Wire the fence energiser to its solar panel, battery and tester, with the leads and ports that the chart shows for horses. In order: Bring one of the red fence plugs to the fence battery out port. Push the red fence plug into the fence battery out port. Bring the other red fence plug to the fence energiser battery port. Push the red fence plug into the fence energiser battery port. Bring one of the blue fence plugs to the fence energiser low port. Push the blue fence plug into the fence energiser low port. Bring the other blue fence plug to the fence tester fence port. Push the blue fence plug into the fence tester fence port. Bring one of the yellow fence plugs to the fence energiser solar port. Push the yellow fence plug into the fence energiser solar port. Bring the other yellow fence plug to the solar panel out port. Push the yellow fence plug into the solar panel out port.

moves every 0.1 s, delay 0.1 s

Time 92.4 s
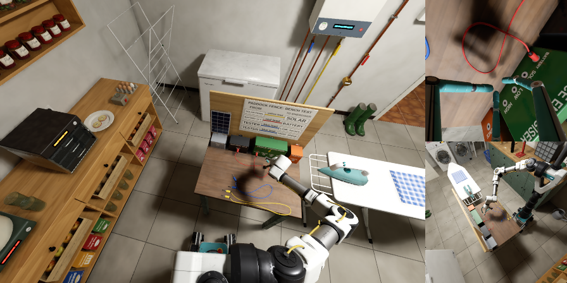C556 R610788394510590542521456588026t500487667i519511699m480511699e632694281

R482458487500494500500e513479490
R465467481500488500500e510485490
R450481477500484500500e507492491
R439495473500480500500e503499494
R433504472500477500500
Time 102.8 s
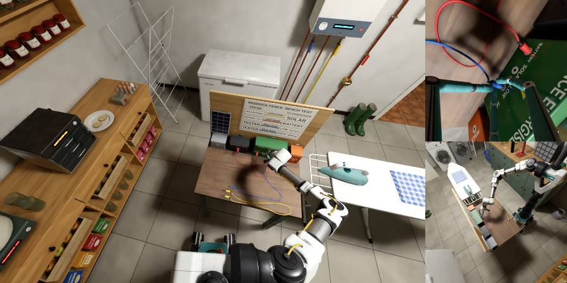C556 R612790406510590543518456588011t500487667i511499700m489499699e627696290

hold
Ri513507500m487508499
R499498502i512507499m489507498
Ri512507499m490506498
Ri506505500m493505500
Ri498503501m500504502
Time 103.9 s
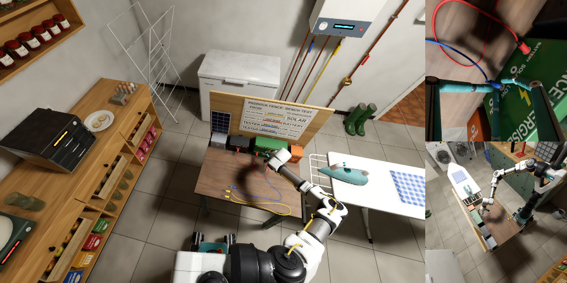C556 R612789407510590543518456588023t500487667i518509699m482510700e627696290

R499499496
R498500492500501501500
R497501486
R496501482500502501500
R496501481
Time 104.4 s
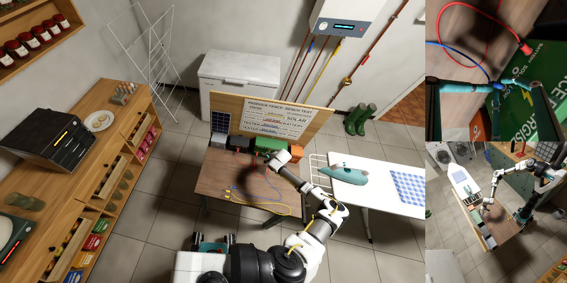C556 R612790405509590543519456588023t500487667i518509699m483509700e627696289

R496501484500502500500
hold
hold
hold
hold
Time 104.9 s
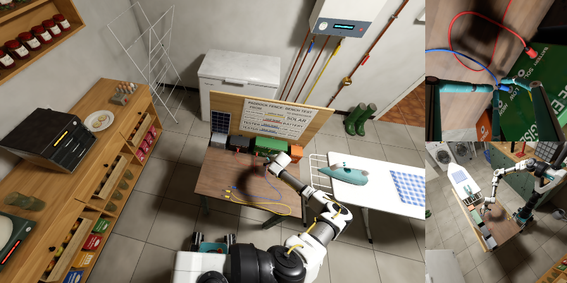C556 R611791400510590543521456587023t500487667i518509699m483509700e629696286

Ri490495500m512494500
Ri483491497m517491496
Ri484492497
Ri487493496m510494496
Ri480491492m516493492
Ri477490490m522491489
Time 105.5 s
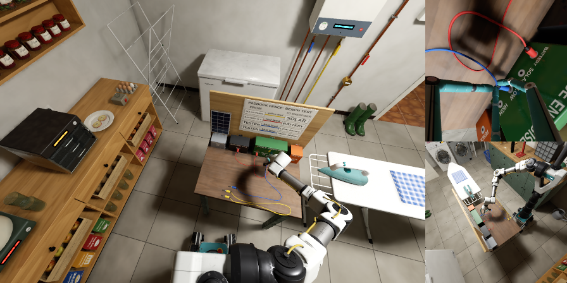C556 R611791400510590543521456587007t500487667i508503699m492503699e629696286

Ri475491489m525492489
Ri474493488m527495488
Ri473496488m529498488
Ri472498488m530501488
hold
hold
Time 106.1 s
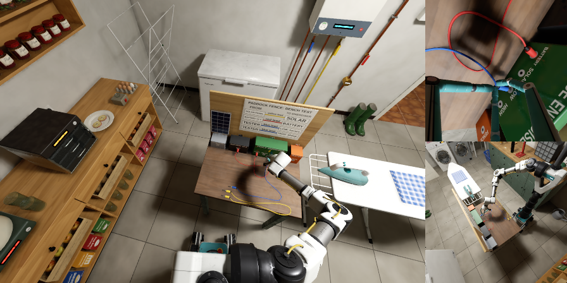C556 R611791400510590543521456588006t500487667i506502698m493502698e629696286

hold
R499498501
R500497504
R501497508
R502496511i492498497m510497497
R502495513i486497495m516497494
R502495515i481499493m522498492
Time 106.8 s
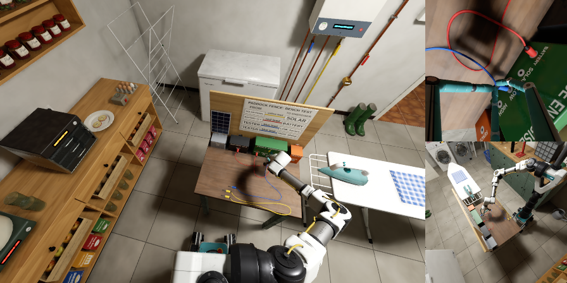C556 R612791402510590542521457588006t500487667i507499697m492499698e629696287

R502495515i474504492m528503491
R503494516i471505491m529504490
R503494517i471505491m529504490
R503494517
R502495513
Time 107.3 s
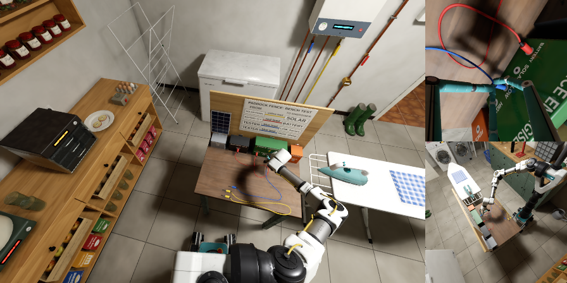C556 R613790406510590542521457588009t500487667i507493696m494493696e626697291

R501495508
R501496505
R500497501
R498499495
R497500489
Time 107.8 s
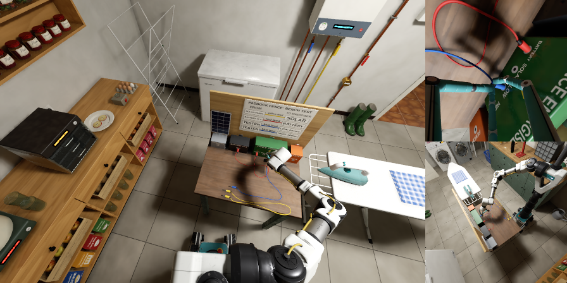C556 R613790407510590542521457588011t500487667i507491696m494492696e626697292

R496501487
R496501487e507496491
R497500490e505497494
hold
hold
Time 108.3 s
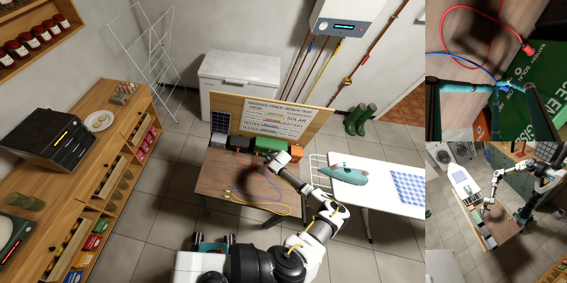C556 R612791403510590543521456587006t500487667i508503699m494503699e628696288

hold
hold
Ri513507500m488507500
Ri512506499m488507499
Ri511504497m489505497
Ri510505499m488505500
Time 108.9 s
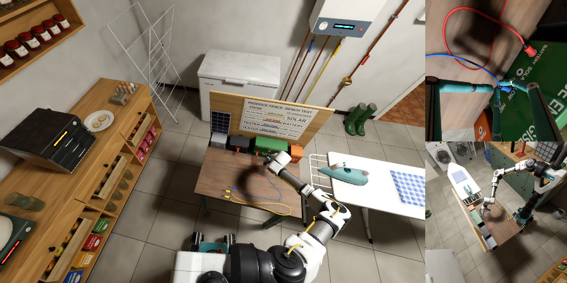C556 R612791402510590543521456588017t500487667i514509699m488509698e628696287

Ri503502501m496502501
Ri500501502m499500502
hold
Ri498499501
hold
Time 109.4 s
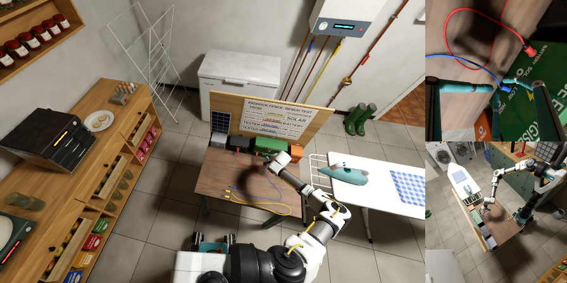C556 R612791402510590543521456588026t500487667i520511700m480511699e629696287

hold
R499495499
R498489498
R498479496
R497469494
R493461489500497500500
R487458485500492500500
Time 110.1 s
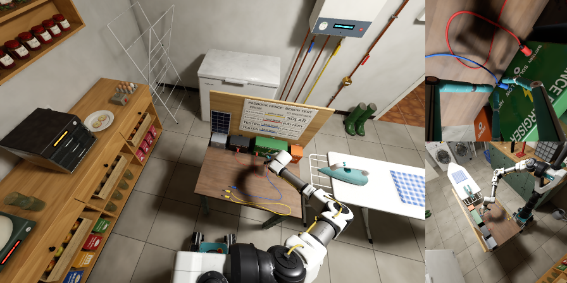C556 R612785401510590543521456587026t500487667i520511700m480511699e631693285

R478466479500486500500
R470476475500480500500
R465489472500476500500
R463497471500474500500
R462501472500473500500e509490486
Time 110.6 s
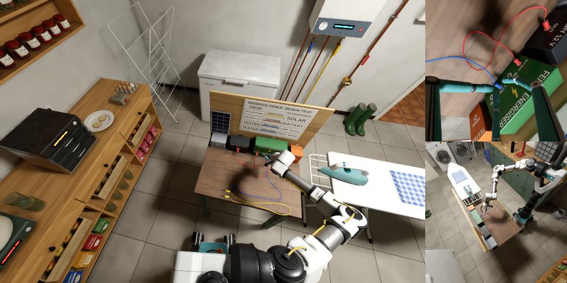C556 R603775395502590544505456590026t500487667i520511700m480511699e636688280

R462503472500474500500
R461504472500473500500
R461504472500473500500
R461505472500473500500
R461504472500473500500
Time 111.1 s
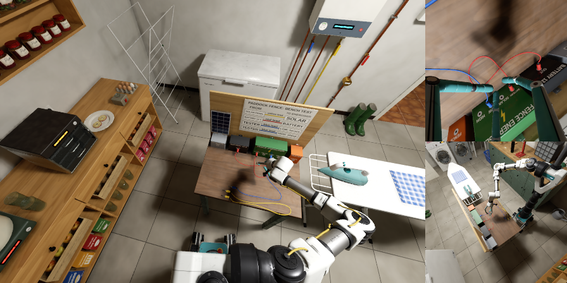C556 R588777384487590542473456586026t500487667i520511700m480511699e638686276

R461504472500474500500
R461504472499473500500
R460504473499473500500
R461504474500473500500
R460504474500473500500
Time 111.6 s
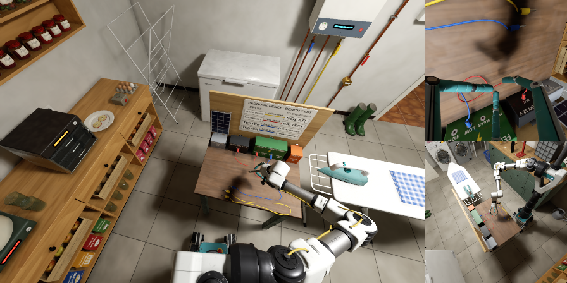C556 R571779373473590534443456569026t500487667i520511700m480511699e639685275

R461505473500473500500
R460504473500473500500
R460504474500474500500e496500511
R461504475500475500500
R463504476499476500500
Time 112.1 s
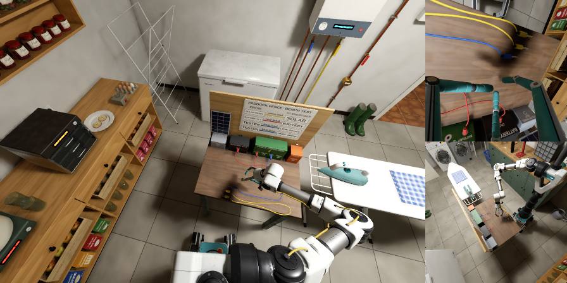C556 R556781362462590523422456545026t500487667i520511700m480511699e637686279

R468503479499479500500
R473503482499482500500
R480502486500486500500
R486501490500491500500
R492500494500495500500
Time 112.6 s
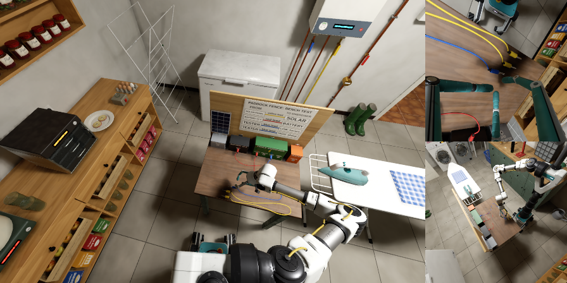C556 R546782355458590513414456526026t500487667i520511700m480511699e635687282

R495499497
R498499499500499500500
hold
R499499499
hold
hold
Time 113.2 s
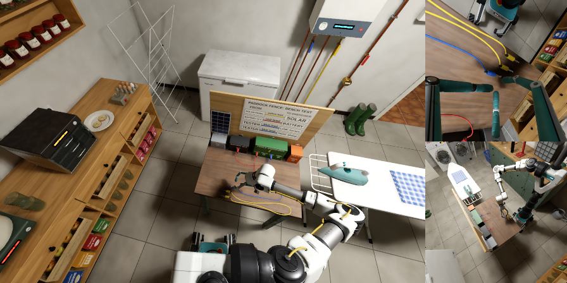C556 R544782354457590511413456522026t500487667i520511700m480511699e635687283

R499502499
R499505499500499500500
R498513499500497500500
R497521500500496500500
R497529500500495500500
R497533500500495500500
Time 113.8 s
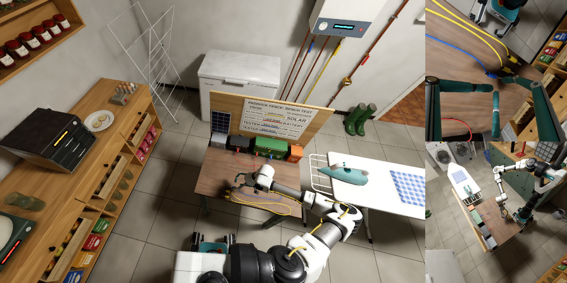C556 R544787354457590510412456520026t500487667i520511700m480511699e634689284

R497532499
R498528499
R498520499
R499514499
R500508499
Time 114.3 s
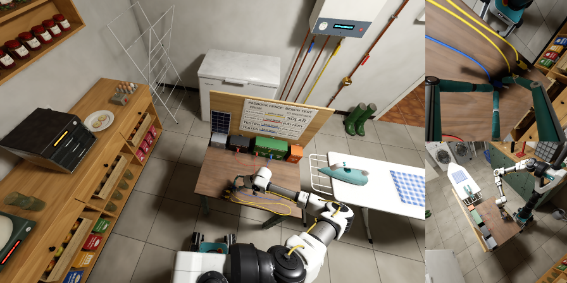C556 R543798354457590508412456516026t500487667i520511700m480511699e630694286

hold
hold
hold
hold
Ri488493500m512493501
hold
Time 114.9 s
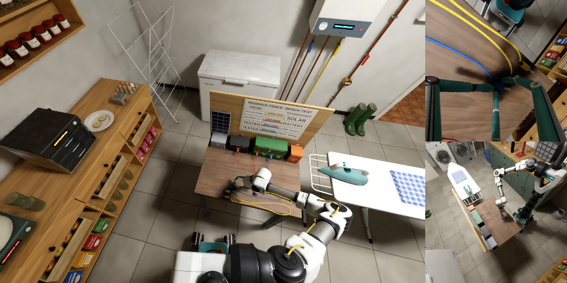C556 R543800354457590508412456516023t500487667i517510700m482510699e630695286

hold
Ri494497499m507497499
R499500499i490496497m511496496
Ri486494496m515495495
Ri483493494m518494493
Ri479493493m521494492
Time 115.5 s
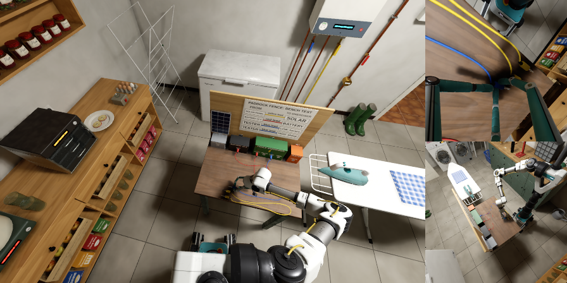C556 R543799354456590508412456516012t500487667i511505701m489505701e630695286

Ri476493491m524494490
hold
hold
R500497499
R499493499
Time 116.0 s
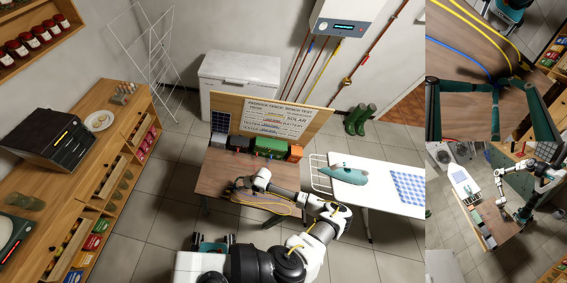C556 R543799354456590508412456516011t500487667i511504701m490504700e630695286

R499485499
R498477499
R499471499e507484499
R499470499
R499474499
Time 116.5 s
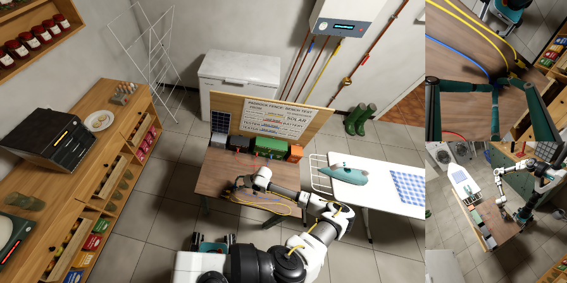C556 R543794354457590508412456516011t500487667i511502700m490503699e631693286

R499480499
hold
hold
hold
hold
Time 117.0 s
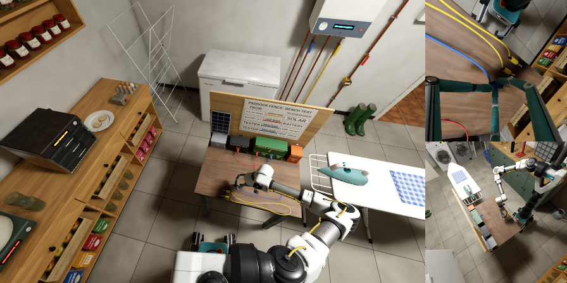C556 R543787354457590508412456516011t500487667i511502700m490503699e633689285

hold
R502497500
R507494501
R516490504
R525487506500502500500
R536487508500506500500
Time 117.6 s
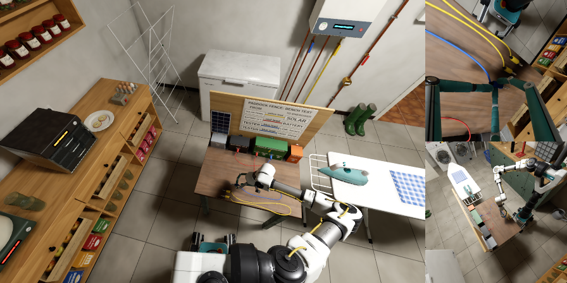C556 R546786354457590508412456516011t500487667i511502700m490503699e634688285

R546488509500512500500
R551491509500518500500
R553495508500522499500
R552497508500525499500
R551499508500526499500
